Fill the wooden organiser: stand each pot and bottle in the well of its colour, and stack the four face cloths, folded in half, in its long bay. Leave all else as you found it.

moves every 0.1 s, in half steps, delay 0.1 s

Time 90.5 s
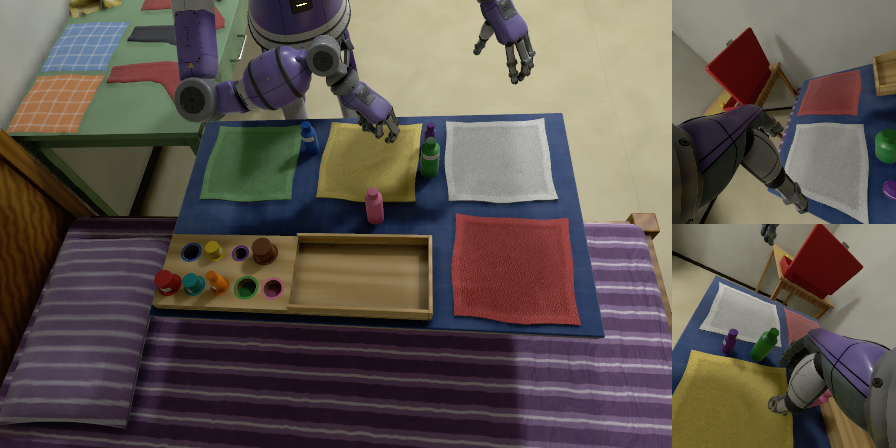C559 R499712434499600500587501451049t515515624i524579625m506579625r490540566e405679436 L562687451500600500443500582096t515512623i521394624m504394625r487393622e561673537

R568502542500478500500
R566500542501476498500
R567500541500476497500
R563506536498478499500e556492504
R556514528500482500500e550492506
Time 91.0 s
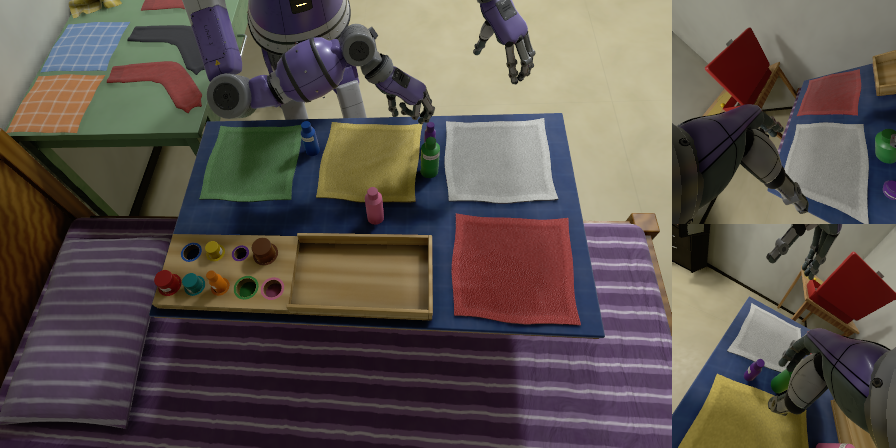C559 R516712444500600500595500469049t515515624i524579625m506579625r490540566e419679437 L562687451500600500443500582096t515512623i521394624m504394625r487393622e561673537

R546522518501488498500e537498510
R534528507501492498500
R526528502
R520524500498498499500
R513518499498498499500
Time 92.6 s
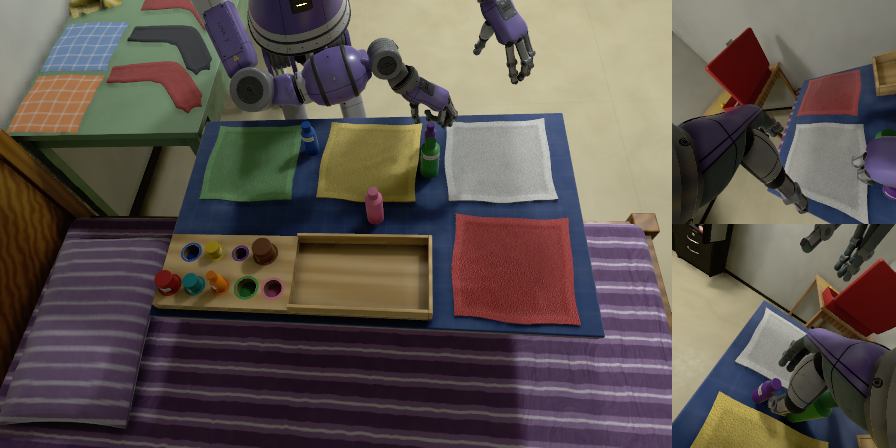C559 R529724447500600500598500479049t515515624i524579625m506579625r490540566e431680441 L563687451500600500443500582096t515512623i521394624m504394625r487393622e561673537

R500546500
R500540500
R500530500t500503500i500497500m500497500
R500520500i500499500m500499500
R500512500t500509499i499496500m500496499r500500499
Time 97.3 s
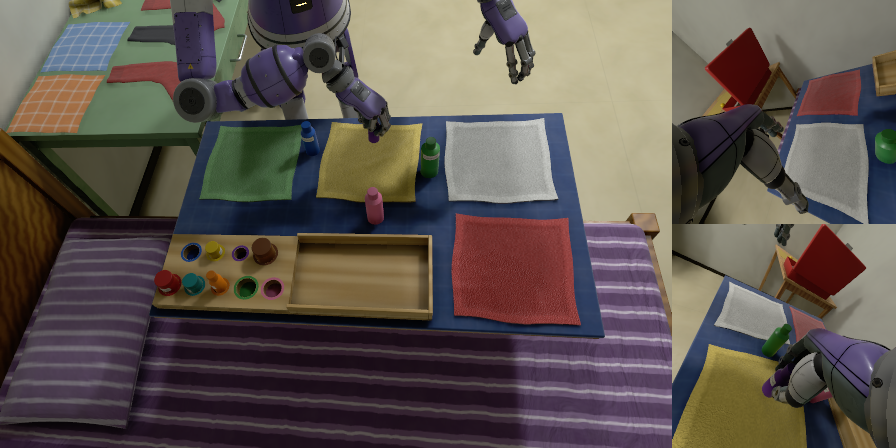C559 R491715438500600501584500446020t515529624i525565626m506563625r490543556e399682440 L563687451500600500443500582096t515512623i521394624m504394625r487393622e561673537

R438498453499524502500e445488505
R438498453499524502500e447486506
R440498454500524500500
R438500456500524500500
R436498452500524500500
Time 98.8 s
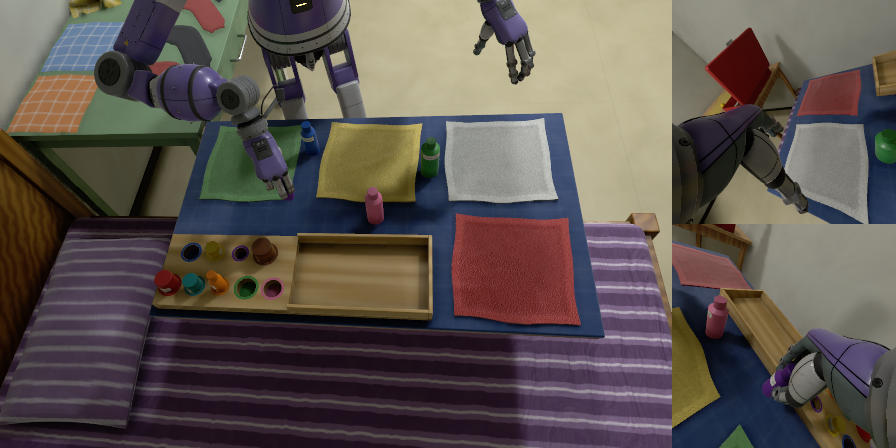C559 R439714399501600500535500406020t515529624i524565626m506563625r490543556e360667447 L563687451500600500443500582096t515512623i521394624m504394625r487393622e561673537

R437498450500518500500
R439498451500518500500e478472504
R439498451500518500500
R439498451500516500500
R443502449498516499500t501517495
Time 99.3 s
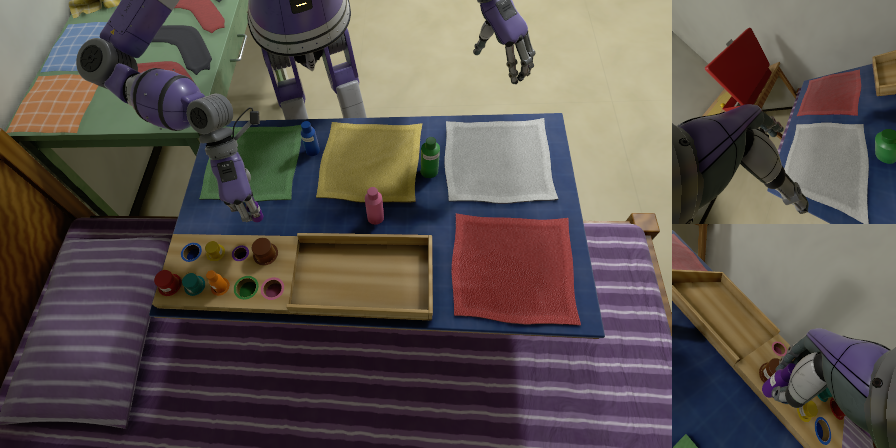C559 R421714384501600500517500402020t515529624i524565626m506563625r490543556e353659450 L563687451500600500443500582096t515512623i521394624m504394625r487393622e561673537

R445506446496518499500
R460516454496514499500
R471526462495510496500
R485536477497506498500
R493540490
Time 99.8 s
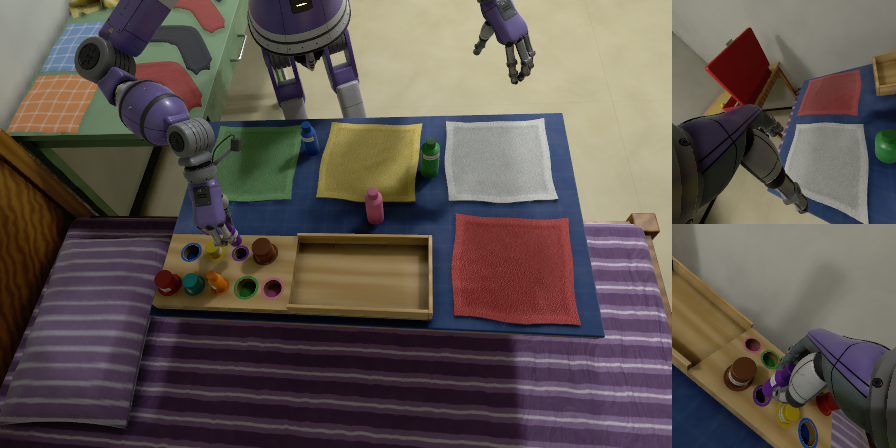C559 R411719373502600497506497400020t515529624i524564626m506563625r490543556e353660450 L562687451500600500443500582096t515512623i521394624m504394625r487393622e561673537

R497538498
R500530500
R500522500
R500512500
hold
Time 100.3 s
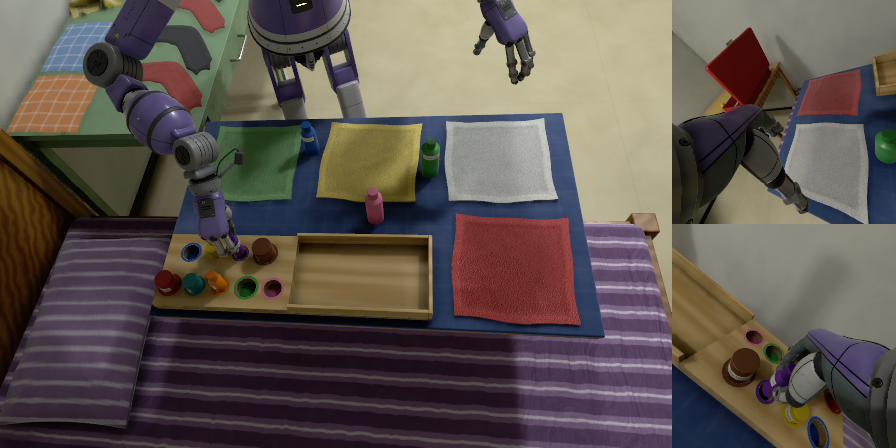C559 R410726372502600497506497400020t515529624i524564626m506563625r490543556e355663450 L563687451500600500443500582096t515512623i521394624m504394625r487393622e561673537

hold
R502500501
hold
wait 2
R499504502497500498500
R498506503495500496500
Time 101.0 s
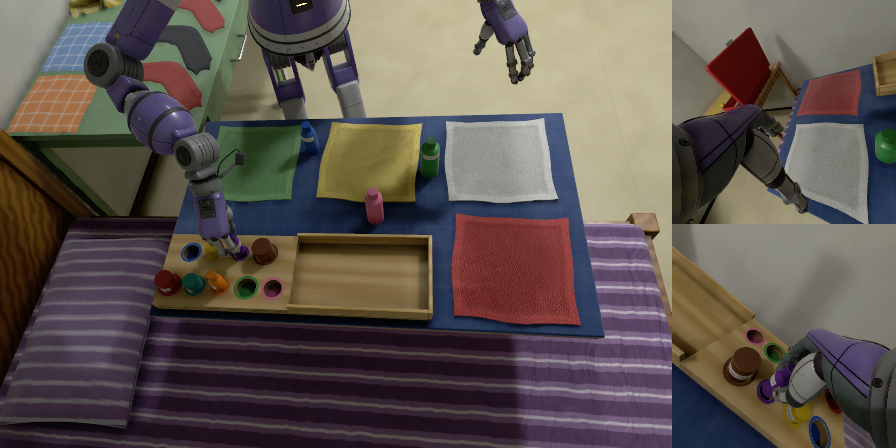C559 R410727373503600496506496400020t515529624i524564626m506563625r490543556e354664451 L563687451500600500443500582096t515512623i521394624m504394625r487393622e561673537

R499506502497500498500
R500504500
R500504500
hold
hold
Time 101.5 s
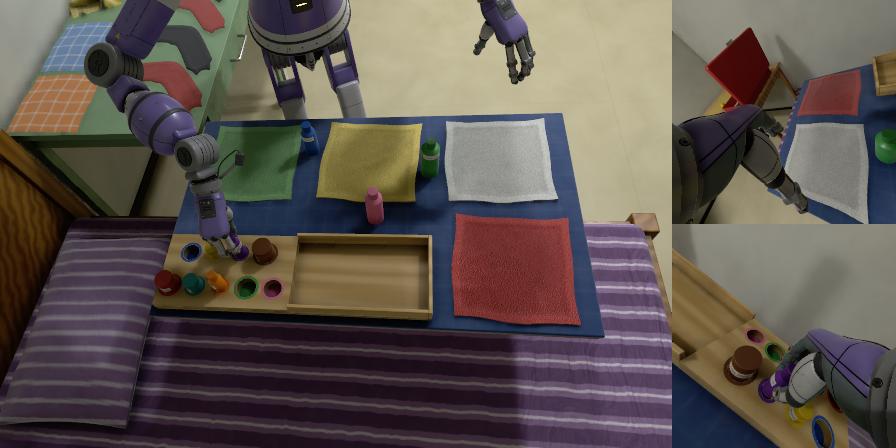C559 R410728373504600495506494400020t515529624i524564626m506563625r490543556e354664452 L563687451500600500443500582096t515512623i521394624m504394625r487393622e561673537

hold
Rt501516495m501495498
hold
hold
hold
R500502500
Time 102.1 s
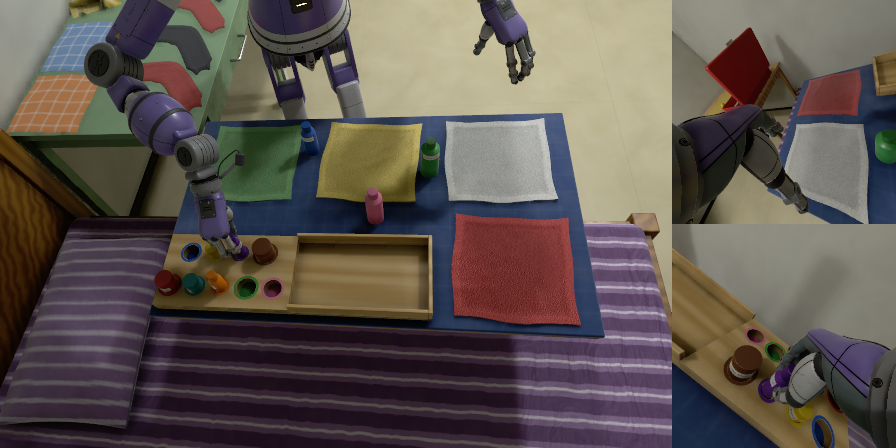C559 R410728373504600495506494400020t514529624i524564626m507563625r490543556e354664452 L563687451500600500443500582096t515512623i521394624m504394625r487393622e561673537

R500504500
R500506500
R500508500
R500508500
R500506500
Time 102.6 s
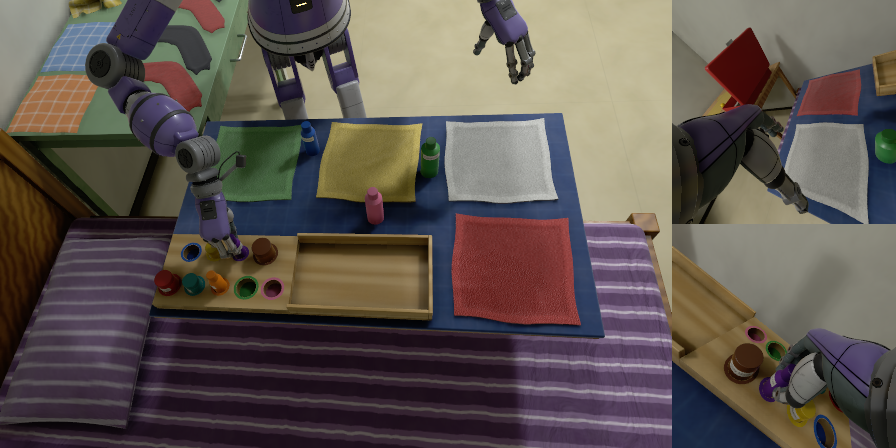C559 R410730373504600495506495400020t514529624i524564626m507563625r490543556e355665452 L563687451500600500443500582096t515512623i521394624m504394625r487393622e561673537

hold
hold
hold
R500504500
R500510500
R500514500
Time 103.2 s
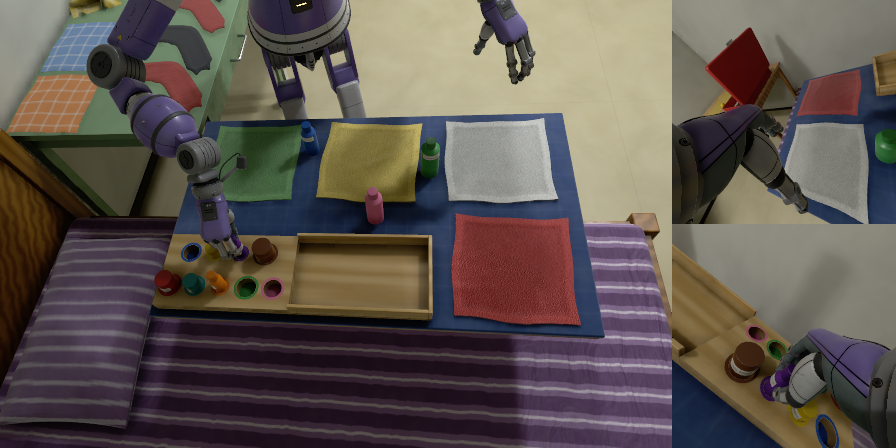C559 R410731373504600495506494400020t514529624i524564626m507563625r490543556e355666452 L563687451500600500443500582096t515512623i521394624m504394625r487393622e561673537

R500512500
R500510500
R500508500
hold
hold
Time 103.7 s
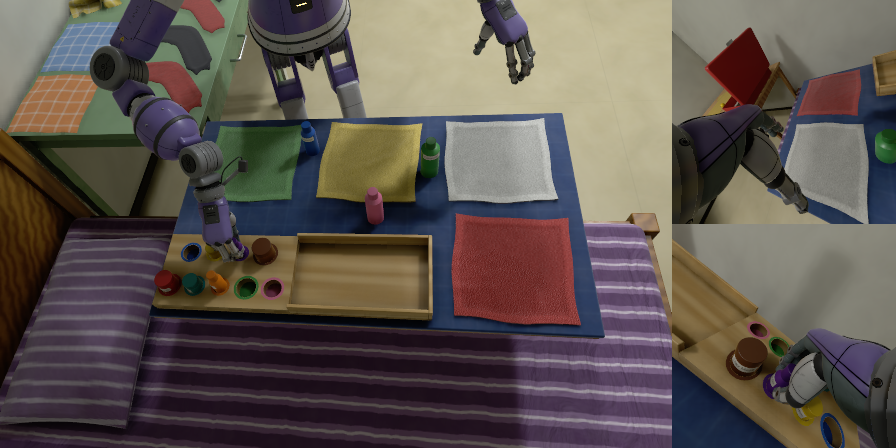C559 R410734373504600495506494400021t514528624i524565626m507563625r490543556e356667452 L563687451500600500443500582096t515512623i521394624m504394625r487393622e561673537

hold
Rt501508498i499494498m500498499
Rt500499500i500499500m500499500
Ri500501500m500501500
Rt500499500i500502500m500502500
Rt500499500i500502500m500503500
Rt500498500i500503500m500503500
R500500500t500492500i500508500m500508500r500498504
Rt501491500i500510500m500510500r500497506
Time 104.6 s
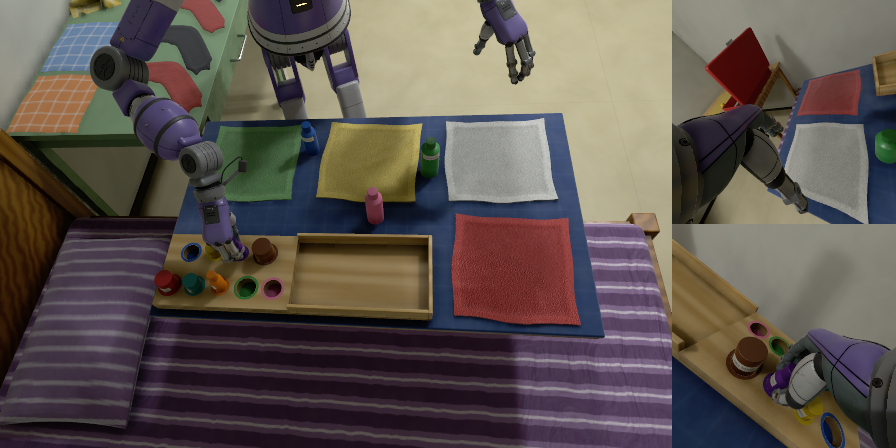C559 R410734373504600495506494400026t514526624i524568626m507566625r490543556e356667452 L563687451500600500443500582096t515512623i521394624m504394625r487393622e561673537

Rr500498508
hold
Ri500500499r500500504
hold
hold
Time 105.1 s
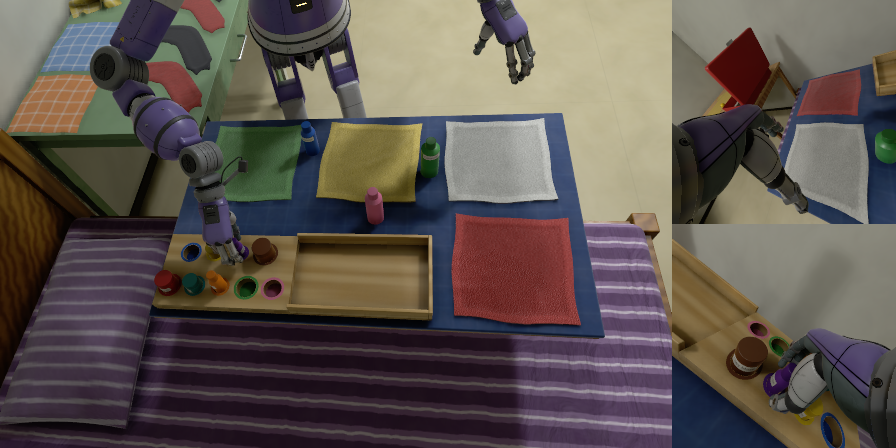C559 R410734373504600495506494400044t515517624i524577625m507576625r490540565e356667452 L563687451500600500443500582096t515512623i521394624m504394625r487393622e561673537

hold
R500492500
R500482500e494488495
R500466500e489480495
R500452500e486476495
R503438500e486474495
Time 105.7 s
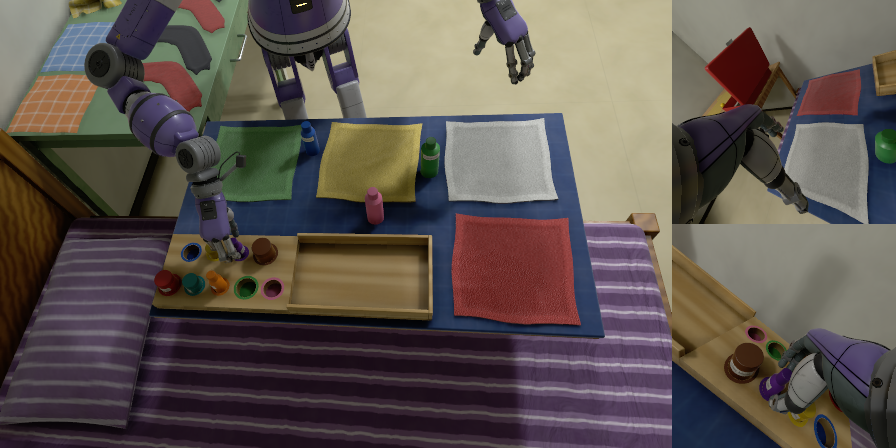C559 R410729373504600494505494400045t515517624i524576625m507576625r490540566e354665452 L563687451500600500443500582096t515512623i521394624m504394625r487393622e561673537

R510430503e487474493
R531442508500496500500e501486488
R551462515502494501500t500497500i500503500m500503500
R572478520502492501500t500492500i500508500m500509500
R581488521502490501500
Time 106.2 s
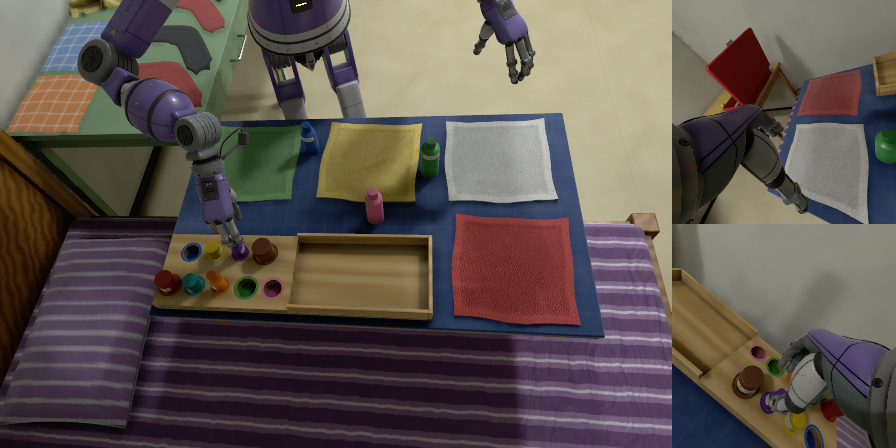C559 R419714375504600495509494401048t515515624i524578625m507578625r490540566e354660449 L562687451500600500443500582096t515512623i521394624m504394625r487393622e561673537

R582490522502490504500
R584490524502490504500
R584490524502490501500e553520471
R582490522502492501500e553516471
R582490522502492501500
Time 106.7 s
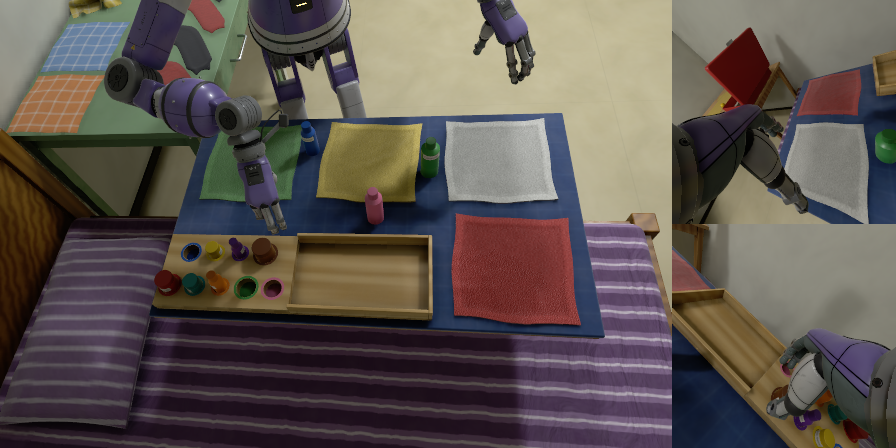C559 R444711382502600497519497402061t515509624i524584625m507585625r490540566e370668440 L563687451500600500443500582096t515512623i521394624m504394625r487393622e561673537

R582492522502490501500
R584490524502490501500
R582490522502490501500
R584492524502490501500
R580494523502492501500e567504482
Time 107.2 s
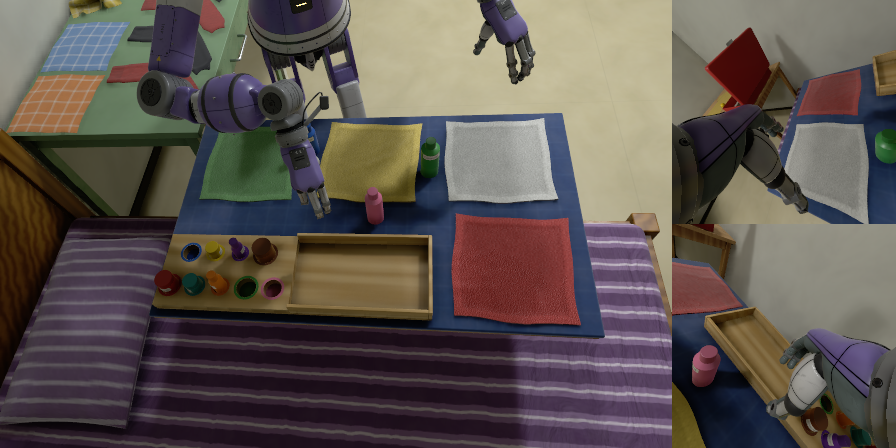C559 R465709388501600498527498404061t515509624i524584625m507585625r490540566e384672435 L563687451500600500442500582096t515512623i521394624m504394625r487393622e561673537

R576500521502492501500e565502485
R573508518502494501500e563506491
R564514517500496500500
R552510513498496499500
R541510512
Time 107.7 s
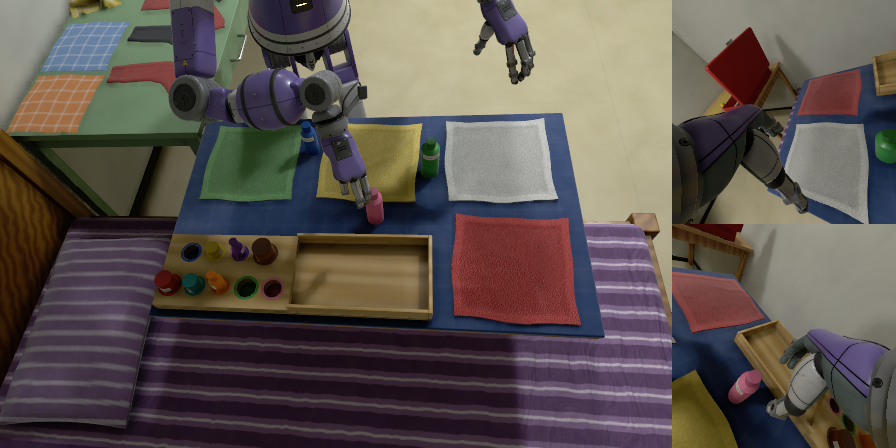C559 R486711393500600499533500405061t515509624i524584625m507585625r490540566e404675432 L563687451500600500443500582096t515512623i521394624m504394625r487393622e561673537

R531508508500498500500
R521506505
R515504503
hold
hold
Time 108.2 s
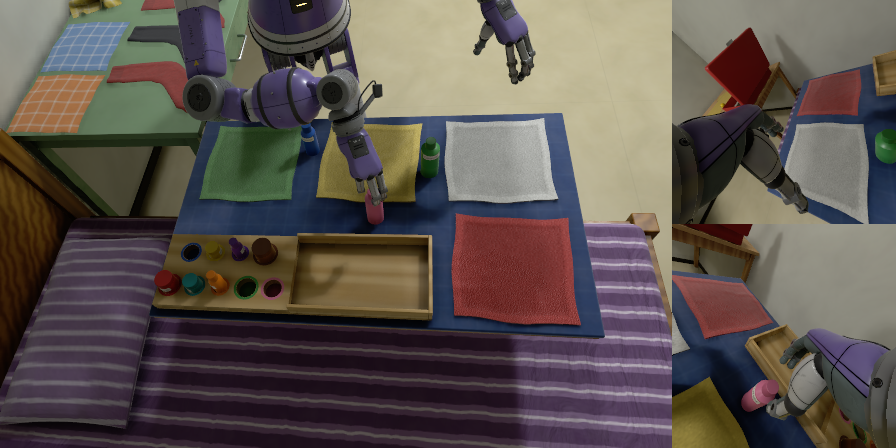C559 R491712394500600499533500406061t515509624i524584625m507585625r490540566e409675433 L563687451500600500443500582096t515512623i521394624m504394625r487393622e561673537

hold
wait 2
R500504500
R499512502
R499522502
R500532500
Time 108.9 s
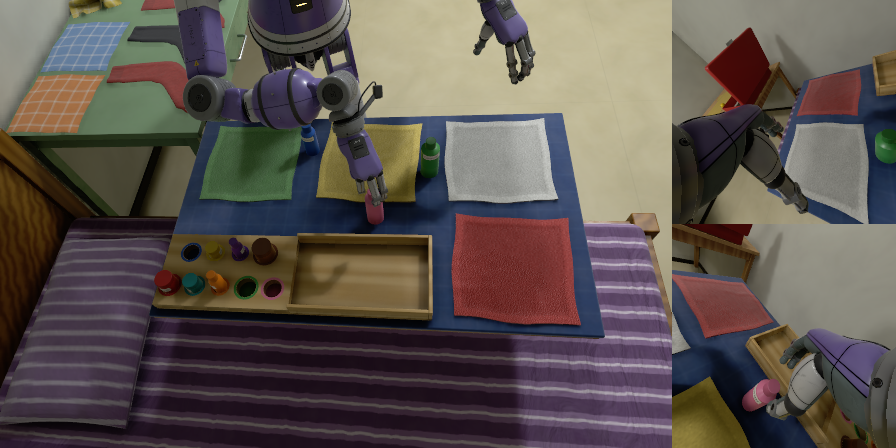C559 R491713395500600499533500406061t515509624i524584625m507585625r490540566e409676433 L563687451500600500443500582096t515512623i521394624m504394625r487393622e561673537

R500542500
R500544500
R500538500
R500530500t500504500i500496500m500497500e498504503
R500520500i500498500m500499500
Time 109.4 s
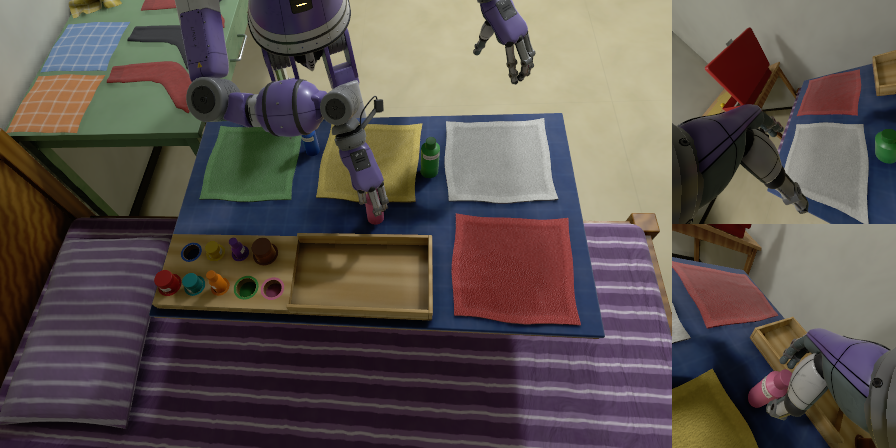C559 R491725395500600500534500406060t515509624i524584625m507585625r490540566e409679436 L563687451500600500443500582096t515512623i521394624m504394625r487393622e561673537

R498512499t500509500i500496501m500496500r500500499
Rt500501500i500500501m499500500r500500501
Rt500505500i500496500m500496500r500500499
Rt500498500i500498500r500500501
Rt500503500m500498500
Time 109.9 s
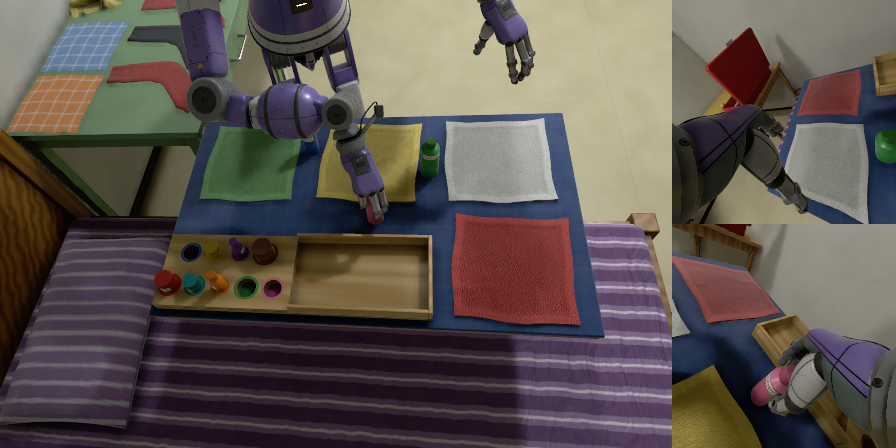C559 R491727395500600499534500406051t515515624i524581626m506582625r490540566e409680436 L563687451500600500443500582096t515512623i521394624m504394625r487393622e561673537

Ri500497500m500498500
Rt500504500i500495500m500495500
Rt500504500i500494500
Rt500504500i500494500m500495500
Rt500504500i500494500m500495500
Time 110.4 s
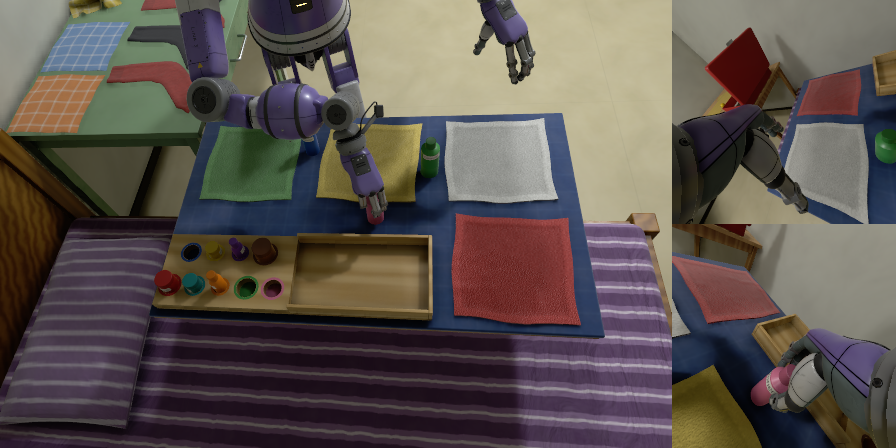C559 R491727395500600499533500406040t515520624i524573626m506575625r490540566e409680436 L563687451500600500443500582096t515512623i521394624m504394625r487393622e561673537

Rt500499500i500494500m500495500
Ri500499500m500495500
Rm500495500
Rm500495500
Rt500505499i499496499m500499499
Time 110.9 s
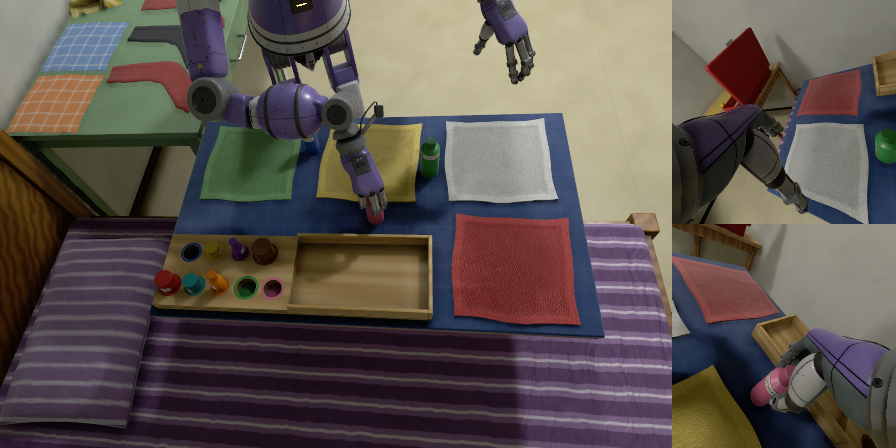C559 R491727394500600499533499406036t515518625i524571626m506568626r490540566e409680436 L563687451500600500443500582096t515512623i521394624m504394625r487393622e561673537

Rt501510499i499494499m500498499r500500498
Rt501512498i499493498m500497498r500500497
Rt501513498i499493499m500495499r500500497
Ri499492498m500495498r500500497
Rr500500497
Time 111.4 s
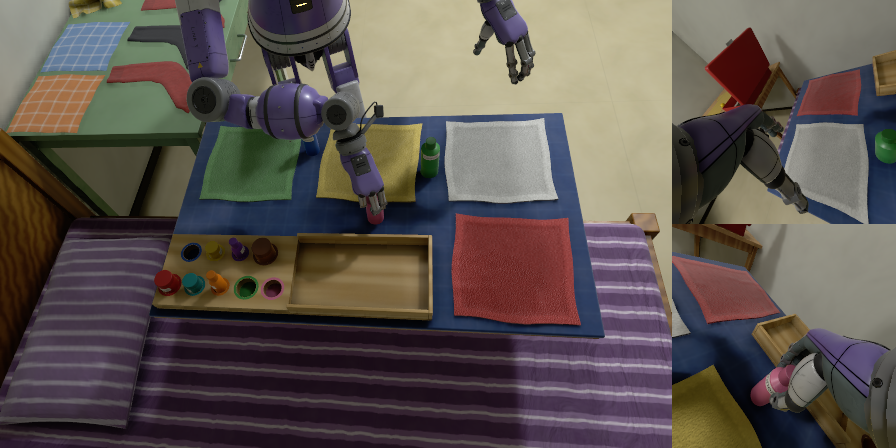C559 R491727395500600499533500406034t515520624i524569626m507568625r490540563e409680436 L563687451500600500443500582096t515512623i521394624m504394625r487393622e561673537

Rr500500497
hold
Rr500501497
hold
hold
R500494500r500501498
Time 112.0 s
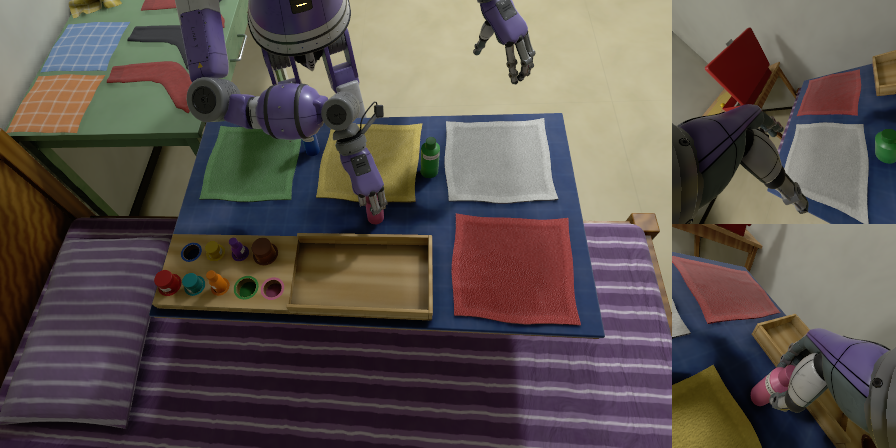C559 R491727395500600499533500406033t515520624i524569625m507568625r490541558e409680436 L563687451500600500443500582096t515512623i521394624m504394625r487393622e561673537

R500484500
R500468500
R500456500
R498442499t501514498r500501499
R496434495t501515497m499495499
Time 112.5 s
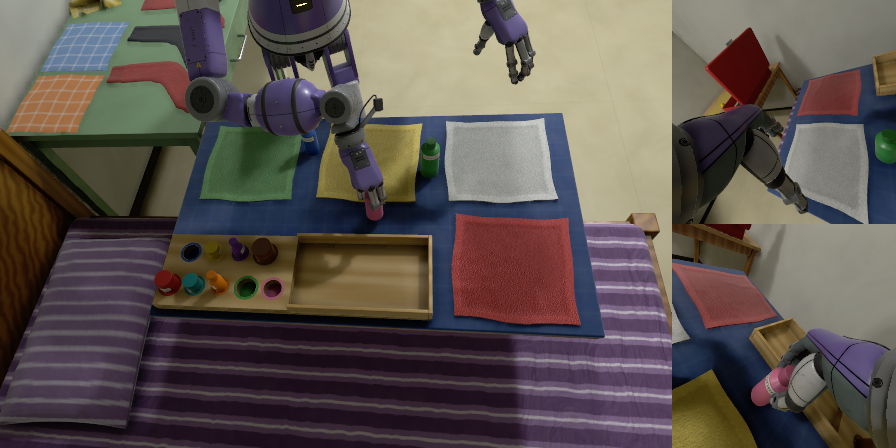C559 R491721394500600499533499406033t515520624i524569625m507567625r490542556e408678435 L563687451500600500443500582096t515512623i521394624m504394625r487393622e561673537

R484444481500502500500t501517496i499491498m499494498
R468466469500506500500t501518496i499490498e479480485
R454482457500510500500t501517496m500493498e469482488
R447494450500510500500e466486493
R444500445500510500500e465488494
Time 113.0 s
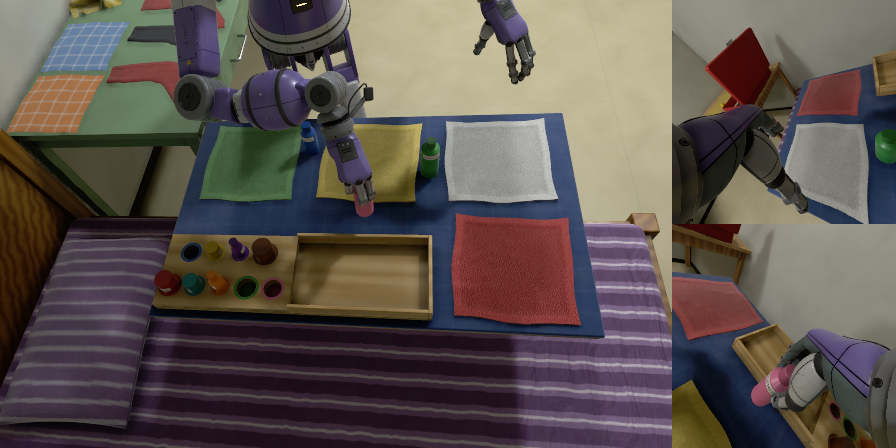C559 R484709388500600499529499404033t515521624i524569626m506568625r490543555e404673431 L563687451500600500443500582096t515512623i521394624m504394625r487393622e561673537

R444500445500510500500
R445500446501510498500
R445498446500510500500
R444498445500512500500
R443498446500512500500
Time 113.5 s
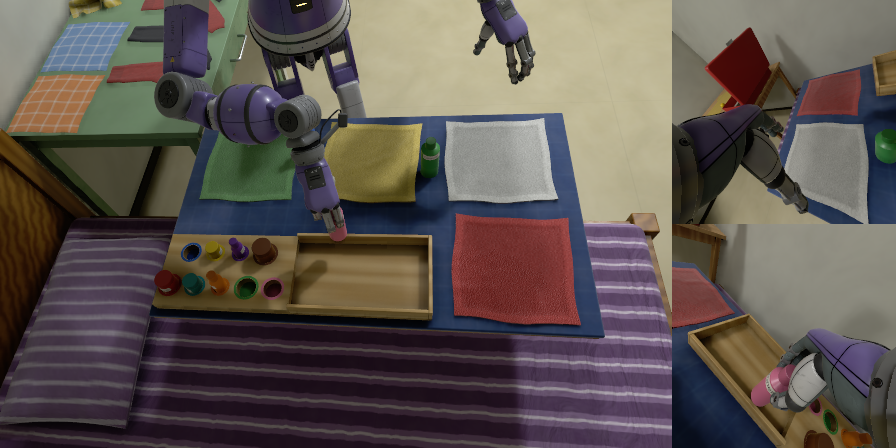C559 R469709373500600500520500402033t515521624i524569626m506568625r490543555e395670430 L563687451500600500443500582096t515512623i521394624m504394625r487393622e561673537

R441500448500510500500
R439500451500510500500
R437502457500510500500e471486499
R435502460500510500500e468484499
R432502461500510500500
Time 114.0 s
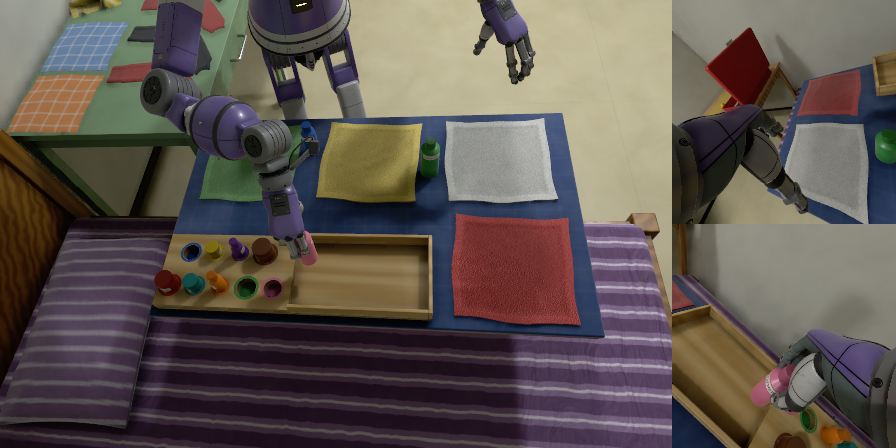C559 R452709360500600500510500401033t515521624i524569626m506568625r490543555e389667429 L563687451500600500443500582096t515512623i521394624m504394625r487393622e561673537

R433502464498510499500
R436504466500510500500
R445506470500508500500
R461516479
R478528489499502502500
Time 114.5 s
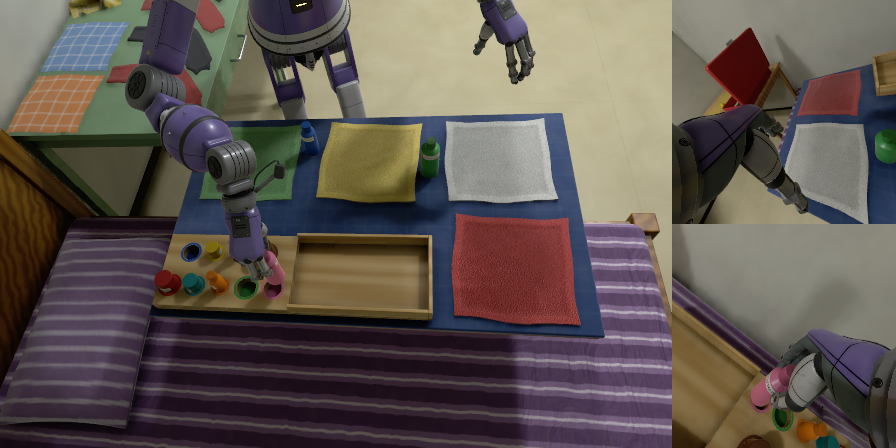C559 R434710350501600500501500400033t515521624i524569626m506568625r490543555e382664430 L562687451500600500443500582096t515512623i521394624m504394625r487393622e561673537

R491530496
R500528500
R502520501
R500512500
R500504500
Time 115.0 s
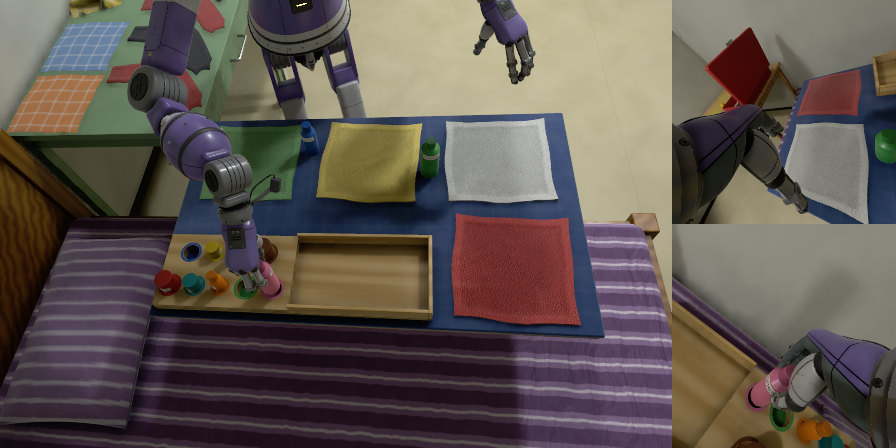C559 R431717349500600500500500400033t515521624i524569626m506568625r490543555e383667431 L563687451500600500443500582096t515512623i521394624m504394625r487393622e561673537

hold
R500500500
hold
hold
R500506500
R500512500
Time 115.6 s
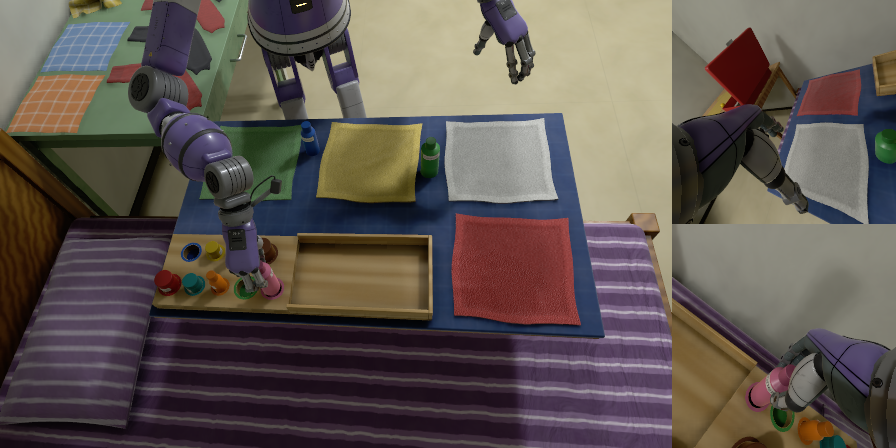C559 R431718348500600500500500400033t515521624i524569626m506568625r490543555e383667432 L563687451500600500443500582096t515512623i521394624m504394625r487393622e561673537

R500512500
R500508500
R500508500
R500508500
hold
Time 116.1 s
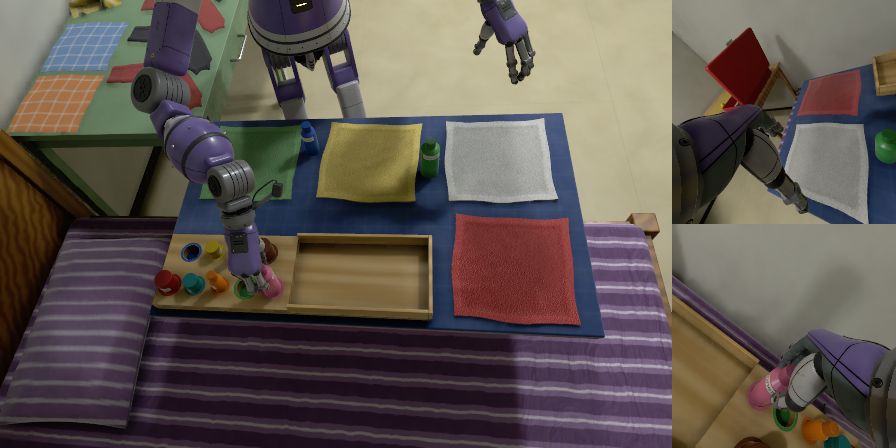C559 R431721348500600500500500400033t515521624i524569626m506568625r490543555e384668432 L563687451500600500443500582096t515512623i521394624m504394625r487393622e561673537

R500500500
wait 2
R500504500
R500510500
R500514500
R500512500
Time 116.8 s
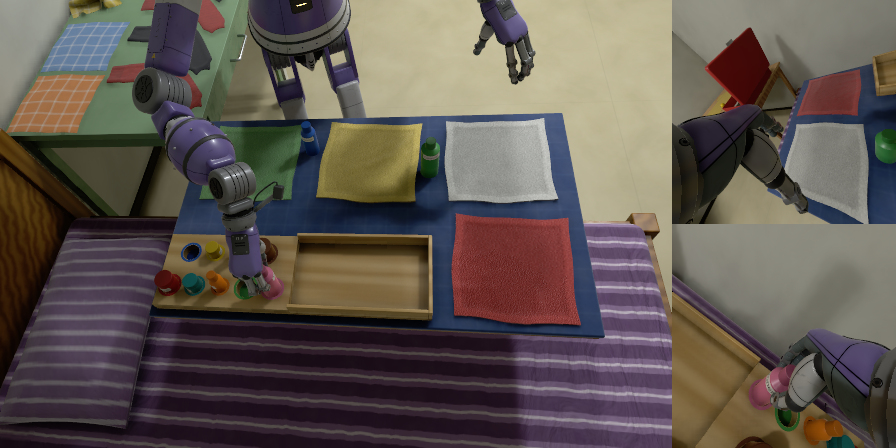C559 R431723348500600500500500400033t515521624i524569626m506568625r490543555e384668432 L563687451500600500443500582096t515512623i521394624m504394625r487393622e561673537

R502510501
R502506501
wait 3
R500502500t501508499i499495499m500497499
Rt501500500i500499500m500499500
Rt500499500i500501500m500501500
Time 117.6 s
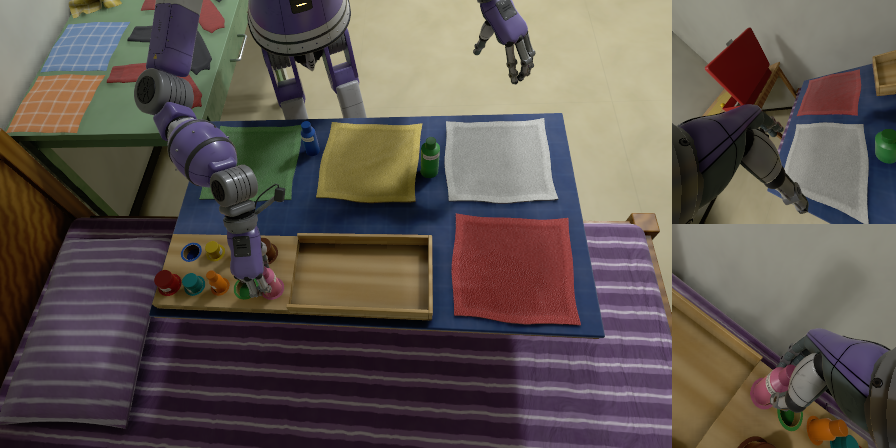C559 R432725348500600500500500400033t515520624i524569626m506568625r490543555e385669432 L563687451500600500443500582096t515512623i521394624m504394625r487393622e561673537

Rt500499500i500502500m500502500
Rt500499500i500503500m500503500
Rt500498500i500503500m500503500
Rt500493500i500509500m500510500r500498504
Rt500491500i500511500m500512500r500497506
Rt500494500r500497507
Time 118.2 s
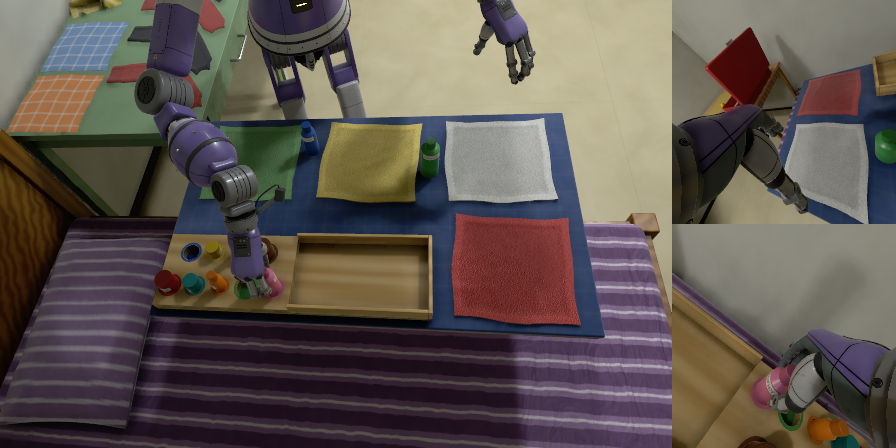C559 R432725348500600500500500400043t514516624i524575626m506574625r490543556e385669432 L563687451500600500443500582096t515512623i521394624m504394625r487393622e561673537

Ri500503500r500499506
Rt501500500r500500504
Rr500501503
hold
Rr500500501
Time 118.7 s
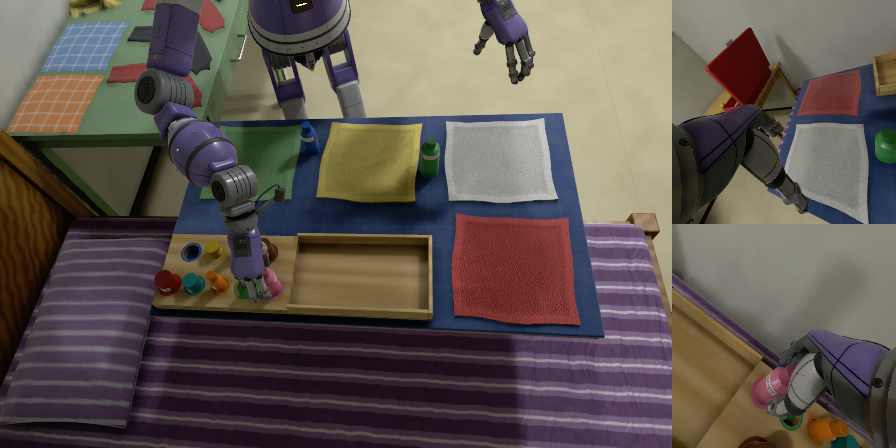C559 R432725348500600500500500400058t515510624i524583626m506583625r490540566e385669432 L563687451500600500443500582096t515512623i521394624m504394625r487393622e561673537

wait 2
R500494500
R500484500
R500468500e489484495
R500454500
R500440500
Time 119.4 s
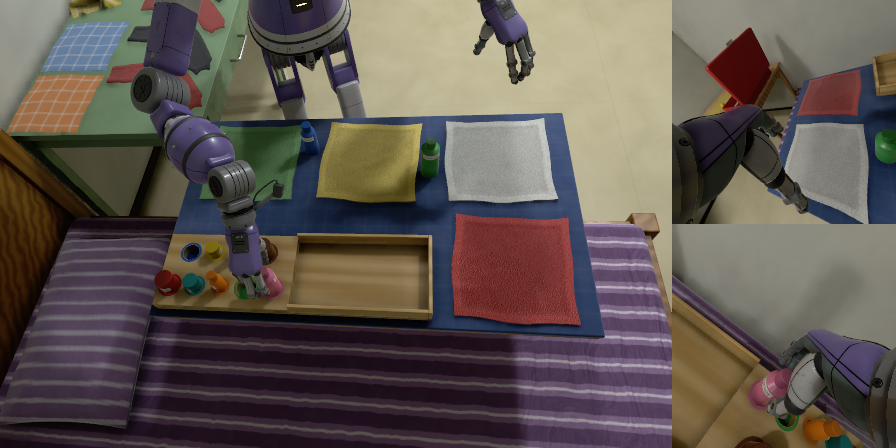C559 R432720348500600500500500400057t515510624i524583626m506583625r490540566e384668432 L563687451500600500443500582096t515512623i521394624m504394625r487393622e561673537

R505436506
R520444517501494498500
R535466530501490498500t500497500i500503499m500503500
R548484542502486501500t500496500i500504499m500504500
R558496549502484501500
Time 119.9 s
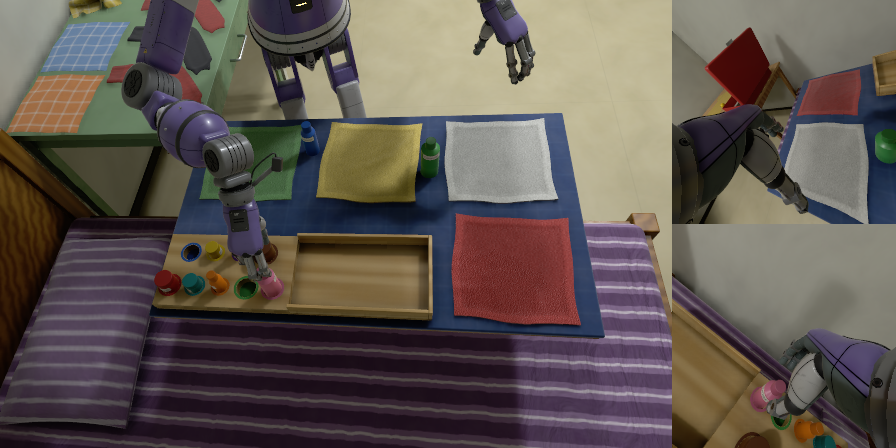C559 R437707353501600500505500400060t515509624i524584625m506584625r490540566e381664431 L562687451500600500443500582096t515512623i521394624m504394625r487393622e561673537

R561500552500482500500i500502500e506508502
R560500553500482500500e507506500
R560500553500482500500
R560502553501484498500
R563500556503482500500
